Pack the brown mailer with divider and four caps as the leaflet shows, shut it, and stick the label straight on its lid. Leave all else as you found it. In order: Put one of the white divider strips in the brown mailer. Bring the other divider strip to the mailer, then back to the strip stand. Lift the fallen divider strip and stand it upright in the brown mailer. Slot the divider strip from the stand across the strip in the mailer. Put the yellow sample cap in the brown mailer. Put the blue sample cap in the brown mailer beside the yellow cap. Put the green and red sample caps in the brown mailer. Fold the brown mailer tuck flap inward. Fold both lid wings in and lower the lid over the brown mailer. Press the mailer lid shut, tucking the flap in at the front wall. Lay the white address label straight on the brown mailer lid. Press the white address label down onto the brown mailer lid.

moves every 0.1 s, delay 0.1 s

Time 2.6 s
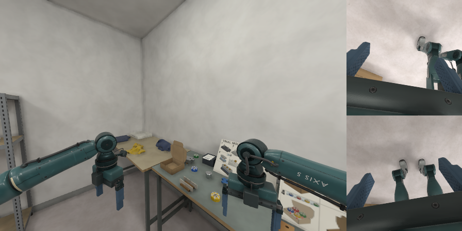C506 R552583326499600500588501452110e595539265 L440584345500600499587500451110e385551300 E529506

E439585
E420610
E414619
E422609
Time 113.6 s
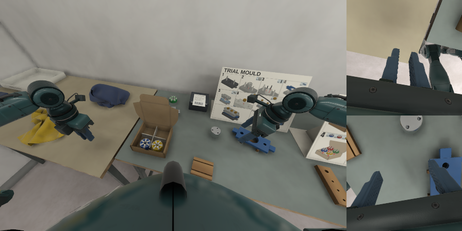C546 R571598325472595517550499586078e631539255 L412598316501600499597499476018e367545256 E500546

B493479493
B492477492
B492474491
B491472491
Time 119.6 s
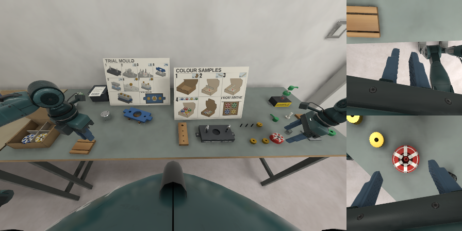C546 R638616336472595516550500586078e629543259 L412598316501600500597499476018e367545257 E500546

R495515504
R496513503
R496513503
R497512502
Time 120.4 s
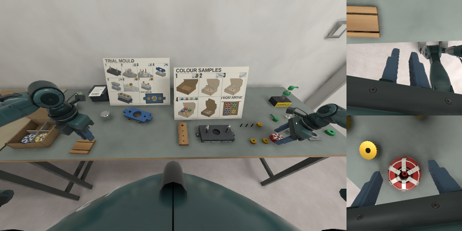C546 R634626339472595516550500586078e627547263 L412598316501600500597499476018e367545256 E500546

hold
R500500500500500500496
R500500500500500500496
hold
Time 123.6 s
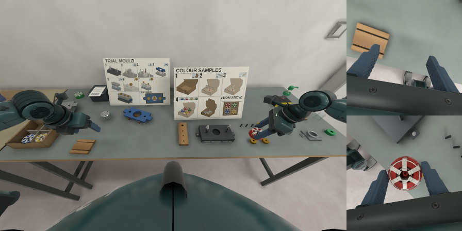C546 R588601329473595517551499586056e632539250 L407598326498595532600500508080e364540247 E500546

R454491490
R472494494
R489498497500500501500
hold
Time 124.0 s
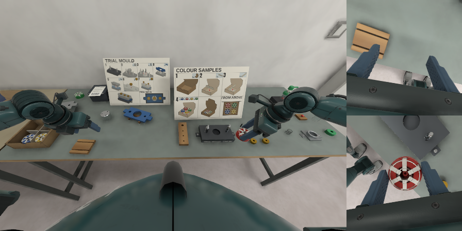C546 R572598325473595516550500586056e631539255 L407598326498595532600499508080e364540247 E500546

hold
hold
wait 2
B500502498
B500506495
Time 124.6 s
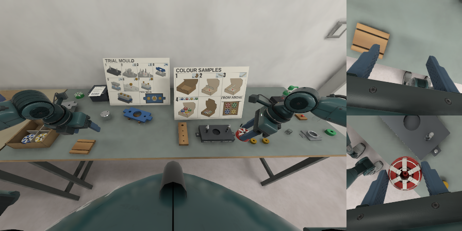C546 R572598325472595517551500586056e631539255 L407598326498595532600500508080e364540247 E500546

B500509493
B500512491
B500515489
B499518487
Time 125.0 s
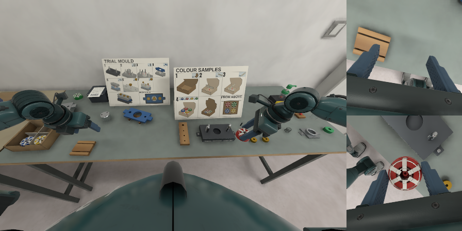C546 R572598325472595517551500586056e631539255 L407598326498595532600500508080e365540247 E500546

B499521485
R500500500 B500523482
B500526480
B500528479
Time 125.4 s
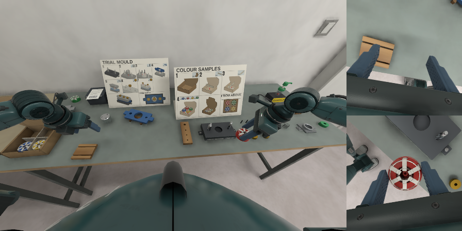C546 R572598325472595517551500586056e632539256 L407598326498595532600500508080e365540247 E500546

B500530477
B500532476
B500534474
B500536473
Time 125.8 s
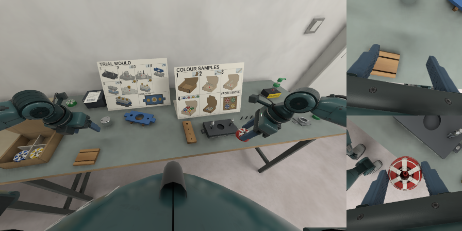C546 R572598325472595517551500586056e632539256 L406598326498595532600500508080e366540246 E500546

B500537472
B500538472
B500539471
B500539470
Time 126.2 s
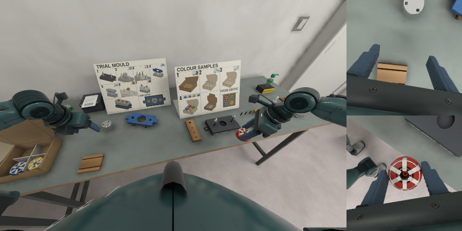C546 R572598325472595517551500586056e631539255 L407598326498595532600500508080e364540247 E500546

B500539470
B501540469
B501541469
B500540470
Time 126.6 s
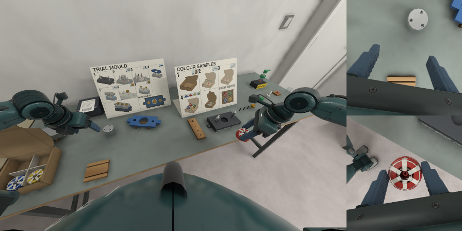C546 R572598325472595517551500586056e633539256 L407598326498595532600500508080e366540246 E500546

B500540470
B500539471
B500538471
B500537472
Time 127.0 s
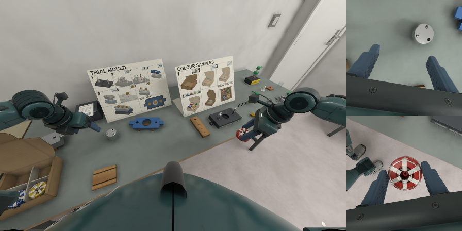C546 R572598325472595517551500586056e633539256 L407598326498595532600500508080e366540246 E500546

L500500500 B500535473
B500533475
B500531476
B500529478
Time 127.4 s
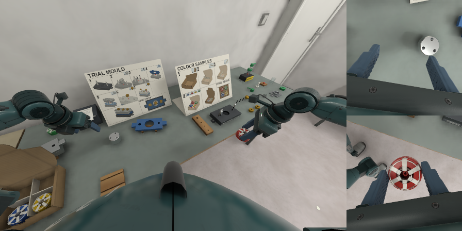C546 R573598325472595517551500586056e632539256 L407598326498595532600500508080e366540246 E500546

B500528479
B500526481
B500523482
B500520485
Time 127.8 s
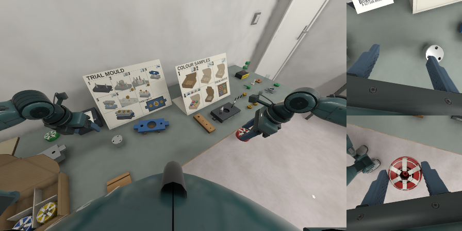C546 R573598325472595517551500586056e632539255 L407598326498595532600499508080e366540247 E500546

B499518487
B499515489
B500512491
B500508493
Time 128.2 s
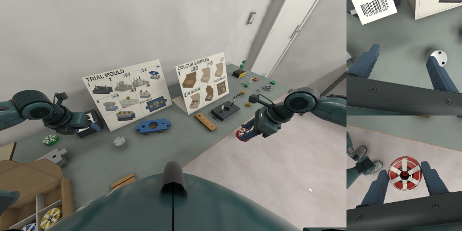C546 R573598325472595517551500586056e632539255 L407598327498595532600499508080e365540247 E500546

B500505495
hold
hold
hold
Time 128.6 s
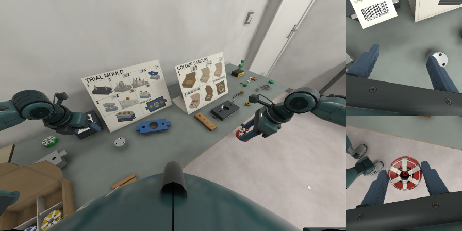C546 R573598325472595517551500586056e631539255 L407598326498595532600499508080e364540248 E500546

L478504501
L455509501
L445511501
L445511502
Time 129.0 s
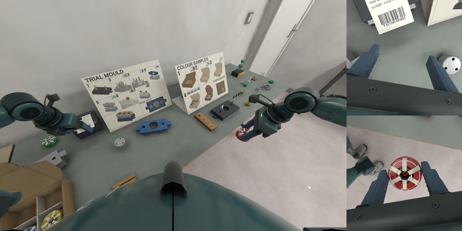C546 R572598325472595517550500586056e631539255 L394601327498595532600499508080e364537243 E500546

L446511502500501501500
L445510501
L446510501
L446510502
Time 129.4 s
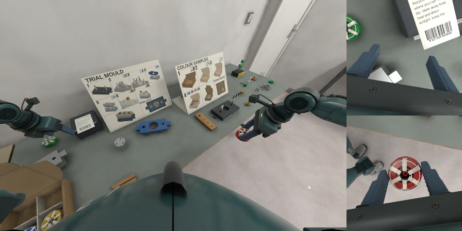C546 R572598325472595517551500586056e631539255 L371605328498595532600500507080e363534238 E500546

L446511502
L447511502
L446511501
L450510501
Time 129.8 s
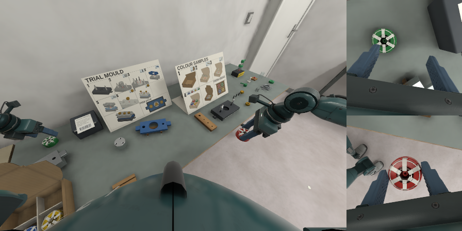C546 R572598325472595517551500586056e631539255 L348610329498595532600499507080e363535240 E500546

L470506501
L489502500
hold
hold
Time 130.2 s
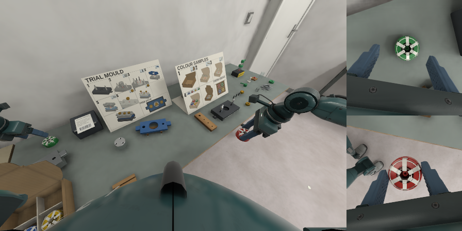C546 R573598325472595517551500586056e631539255 L337612329498595532600500507080e364539243 E500546

L504510502
L506520503500501501500
L506523504
L504520504501500500500
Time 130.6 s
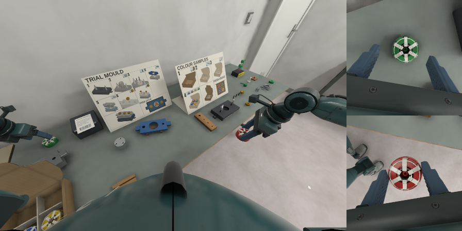C546 R572598325472595517551500586056e631539255 L339618330497595532600501506080e364540244 E500546

L503517504
L501514505
L500513505
L500512504
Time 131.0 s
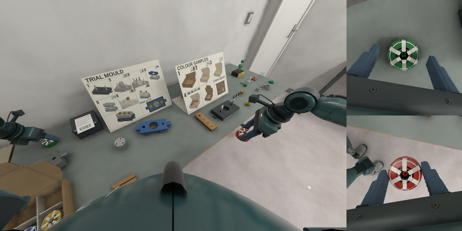C546 R572598325472595517551500586056e631539255 L340624332498594533600500507080e365544247 E500546

L500507502
L500502501
hold
L500500500500500500496
hold
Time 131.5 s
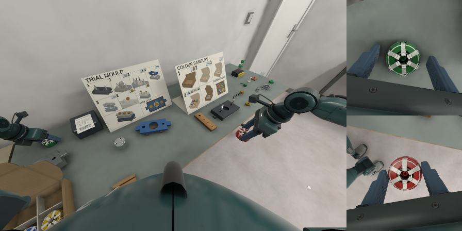C546 R572598325472595517551500586056e631539255 L340627332498594533600500506080e365546249 E500546

hold
L500500500500500500496
hold
L500500500500500500496
